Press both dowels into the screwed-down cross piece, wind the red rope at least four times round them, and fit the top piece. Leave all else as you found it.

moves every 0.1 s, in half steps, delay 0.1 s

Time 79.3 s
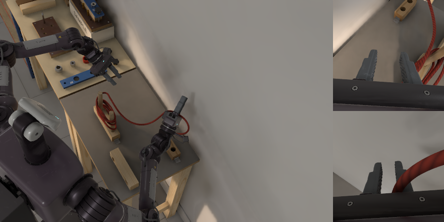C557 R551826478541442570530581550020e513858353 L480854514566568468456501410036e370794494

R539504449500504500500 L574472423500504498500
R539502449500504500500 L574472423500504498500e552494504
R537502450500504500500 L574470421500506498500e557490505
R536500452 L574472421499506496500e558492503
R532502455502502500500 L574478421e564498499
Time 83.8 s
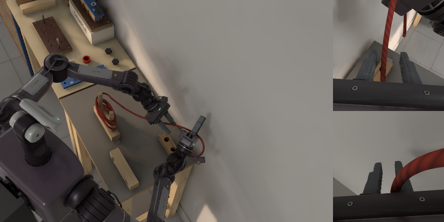C557 R567828458545441567532581549020e517855339 L538860460565566461448501415036e418801488

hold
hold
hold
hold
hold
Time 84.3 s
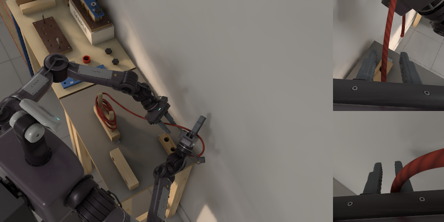C557 R567828458545441567532581549020e517855339 L538860460565566461448501415036e418801488

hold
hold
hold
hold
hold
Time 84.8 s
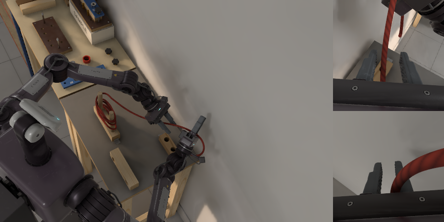C557 R567828458545441567532581549020e517855339 L538860460565566461448501415036e418801488

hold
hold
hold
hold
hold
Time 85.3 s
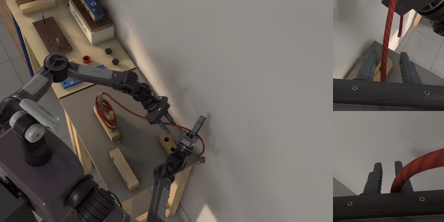C557 R567828458545441567532581549020e517855339 L538860460565566461448501415036e418801488

L498498499500500500471
hold
hold
hold
hold
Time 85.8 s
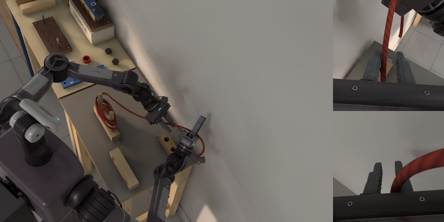C557 R567828458545441567532581549020e517855339 L539860460565566461448501415009e418801487

L496498499500500500497
hold
hold
L491502498
L472514488500498500500
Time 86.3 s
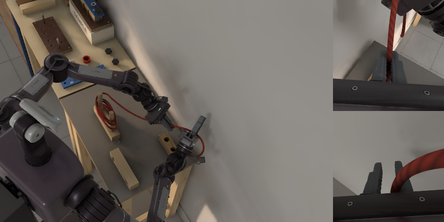C557 R567828458545441567532581549020e517855339 L538860460565566461448501415006e417801488

L451530477
L432542467502498501500
L421550461503498503500
L418552458500498502500
R501498494 L418552458500498502500
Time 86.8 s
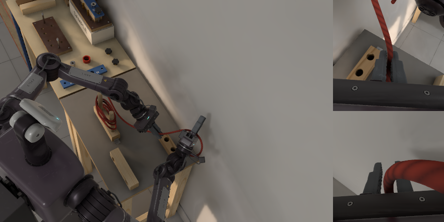C557 R567828458545441567532581549020e517855339 L523870452564567464450501414006e404807492

R506500474498502500500 L415548461501498504500
R512502454 L410544466501498504500
R515504443498502500500e509480459 L405536471503498503500e438506507
R515504441499502502500 L402532476503500503500
R515504443497502503500 L401528481503502503500
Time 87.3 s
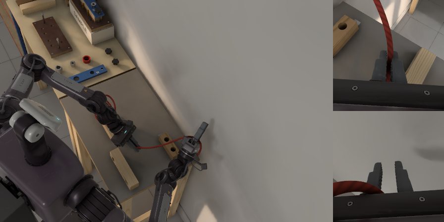C557 R571829448546443568532582547020e518851328 L498882443563570466451502413006e386811494

R517504442496504501500 L398530485503502505500
R517502442 L401526497504500507500
R517504442498502500500 L403522515504502507500
R515504443499502502500 L414516543504504509500
R515504443499502502500 L426510569505506511500
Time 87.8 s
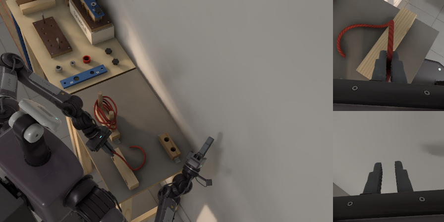C557 R576830432549446568532584544020e519844315 L471890443558575468450502413006e363809492

R516504447499504502500 L433506582507506511500
R514502456 L437506587507506511500
R507500476 L438508587507510511500e464474488
R500498492 L438510587509514512500e480478493
L438514587512518514500e494482499
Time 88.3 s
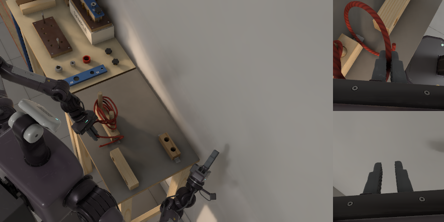C557 R579831421551447568531585543020e519839310 L453892466548582469443502418006e351802488

L440516586514520515500
L443518588514522515500
L445524587514524517500
L447532589519522518500
L453536585520520516500
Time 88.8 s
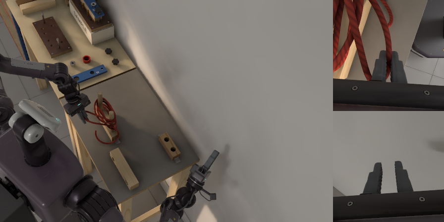C557 R580831421551447568531585543020e519839309 L438898490529592472427502432006e354799490

L458534574516516515500
L461530559513510513500
R491496504498500499500 L467522541
hold
hold
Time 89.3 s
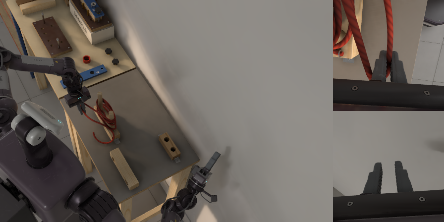C557 R580832420551447568531585542020e519839309 L434903503517596480417503444006e360799492

hold
hold
hold
R495496503
R491496504
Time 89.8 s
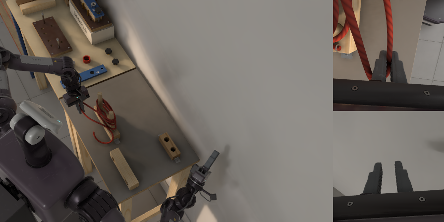C557 R580831421551447568531585542020e519839310 L432903504517597480418503443006e360799492

hold
hold
hold
hold
hold
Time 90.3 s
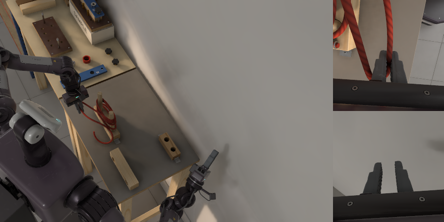C557 R579831422551447568532585542020e519839310 L431904504517597480418503443006e359799492

L496500501500500500500
hold
hold
hold
hold
L498500499500500500500
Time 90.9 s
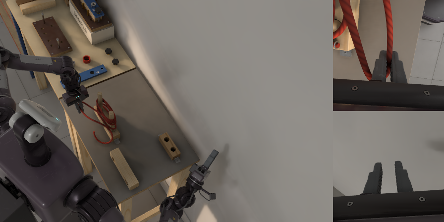C557 R579831422551447568532585542020e519839309 L431903504517597480417503444006e360799492

hold
L498500500
hold
L498500499500500500500
L498500499
hold
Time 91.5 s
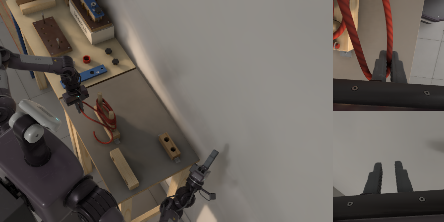C557 R579831422551447568532585542020e519839309 L431903504516597480417502445006e360799492

hold
L498500499500498500534
hold
hold
hold
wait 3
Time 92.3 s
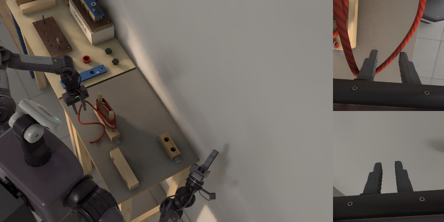C557 R579831422551447568532585542020e519839309 L431903504516597480417502444040e360799492

hold
L501494498500498498500
L498474499500490498500
L494450499500486500500
R498498499 L496424499500486500500
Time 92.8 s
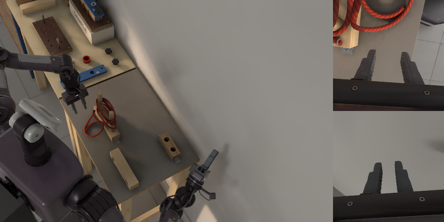C557 R579831422551447568532585542020e519839309 L430898504517597481421502439040e357797491

L501406496500486500506
L507398494498484499500
L514396497495480495519
L518398498492476494500
L523398501492474492518
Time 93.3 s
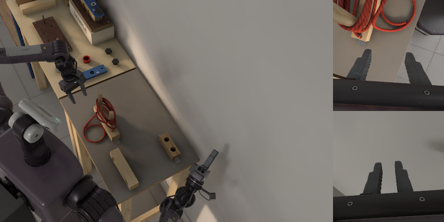C557 R579831422551447568532585542020e519839310 L433870504524595482433503426059e349792487

L530402503491472490500e499476496
L538408505491468490503
L554424510491468488500
L572444518492468485500
L584462523495470487500
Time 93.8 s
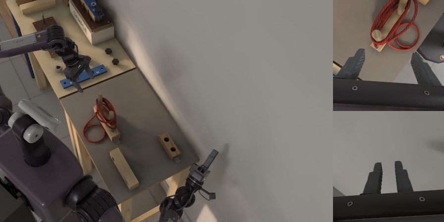C557 R579831422551447568532585542020e519839310 L447847507540590484459502409075e351787487

L588472524495472487500
L577478521495474489500
L555484516498480490500
L529490508499490494500
hold
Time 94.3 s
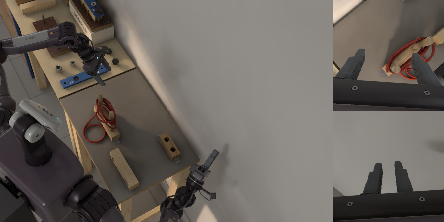C557 R579831422551447568532585542020e519839309 L465842513550586490478501402075e361786491

hold
hold
hold
hold
L507502470496494501500
L516504439493486504500
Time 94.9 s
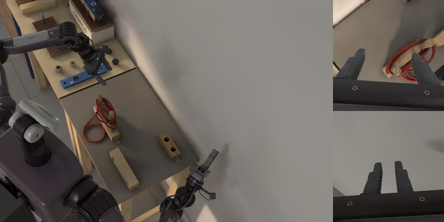C557 R579831422551447568532585542020e519839309 L465842512550586490479501402075e361786491

L524508418488476509500
L527512407482470510500e535496508
L528516401477464514500e544496510
L528520403475456516500e552498512
L527524405474450519500e562496510
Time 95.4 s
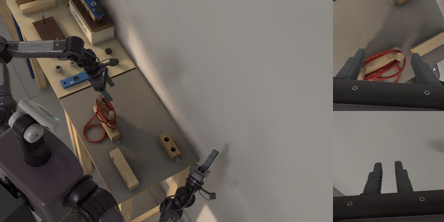C557 R579831422551447568532585542020e519839310 L473846488544589489507484402075e369786493

L525524408472444519500
L523526414472442521500
L520528421472440521500
L518528430474440521500
L515530435475440523500
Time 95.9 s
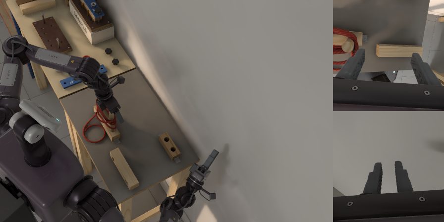C557 R579831422551447568532585542020e519839309 L480854464533593486561468427075e388788495

L512532439476438522500e564504493
L511534444478438522500e559498490
L512536448480438521500e559506488
L511538450483438523500e557518488
L509542453485438522500e557508482
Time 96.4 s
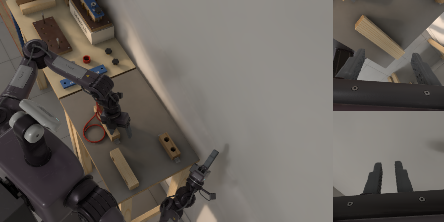C557 R579831422551447568532585542020e519839309 L485864448522596482595475482075e405790492

L508544455485438522500e553512481
L509550459487438522500e553530479
L507560461489438523500
L504572464490448519500
L503580470495462514500
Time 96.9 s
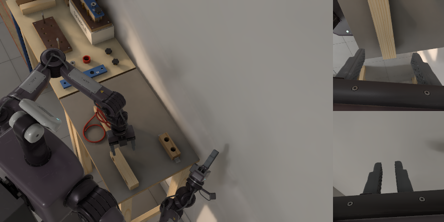C557 R579831422551447568532585542020e519839310 L488879436511597480591498541075e419799487

L504572481498480507500
L500558492
L498532499
hold
hold
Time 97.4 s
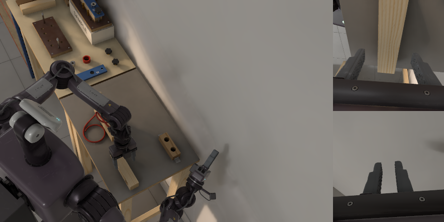C557 R579831422551447568532585542020e519839310 L489894433509597479585503552075e422807484

hold
hold
hold
L496522499501500498500
L496546499505500497500
L498562499e512526489
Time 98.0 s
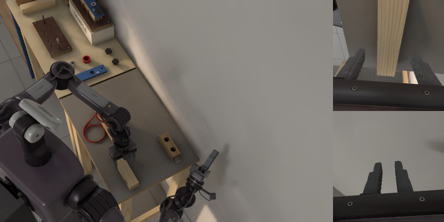C557 R579831422551447568532585542020e519839310 L489899433510598481585501552075e422809484

L498568499e511530487
L498562499501500498500e507530488
L498548499
L496524499
L496506499
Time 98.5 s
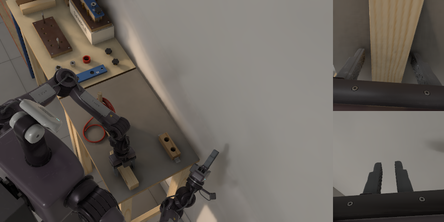C557 R579831422551447568532585542020e519839309 L489914432511598482586500552075e424816481

hold
L498498500500500500460
L498498500500500500460
L498498500500500500460
hold
L496498499500500500460
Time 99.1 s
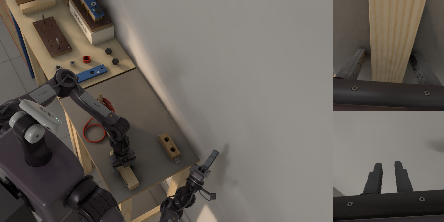C557 R579831422551447568532585542020e519839309 L489914432511598482586500552064e424816481

L496498499500500500460
L498498500500500500460
L498498500500500500490
L498498500500500500490
L498498499500500500490
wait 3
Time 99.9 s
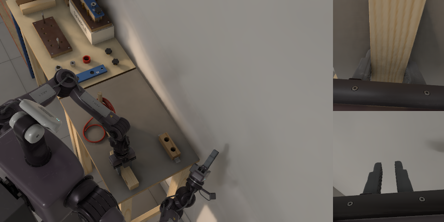C557 R579831422551447568532585542020e519839309 L489914432511598482586500552043e424816481

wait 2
L496468501
L498436500
L500414500497502495500
L504402499493504489500
L513394501488508474500
